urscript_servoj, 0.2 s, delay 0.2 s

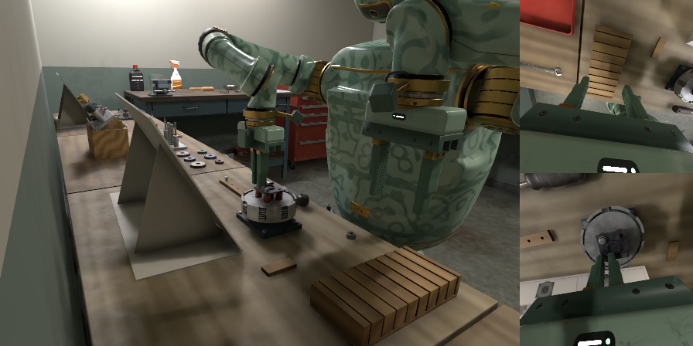R joints 122 26 -107 121 -104 87 -117, 404 -73 102, 0 2 -100, -3 100 2, 9. L joints 119 64 -89 132 147 -119 -71, 385 255 178, 1 0 -100, 0 -100 0, 60. Torso joints 237. Base. Camera 764 516 342, -50 -81 -31, -86 52 2
servoj([2.1264, 0.4576, -1.8742, 2.1049, -1.8225, 1.5196, -2.0426]) # right
rq_move(235) # right
servoj([2.0847, 1.1200, -1.5537, 2.2968, 2.5589, -2.0846, -1.2369]) # left
rq_move(116) # left
set_torso([0.237])
set_base([0.000, 0.000, 0.0000])

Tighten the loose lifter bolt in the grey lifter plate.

servoj([2.0610, 0.4771, -1.8073, 2.1074, -1.8937, 1.6004, -1.0778]) # right
rq_move(255) # right
servoj([2.0847, 1.1186, -1.5540, 2.2963, 2.5589, -2.0846, -1.2361]) # left
set_base([0.000, 0.000, -0.0002])
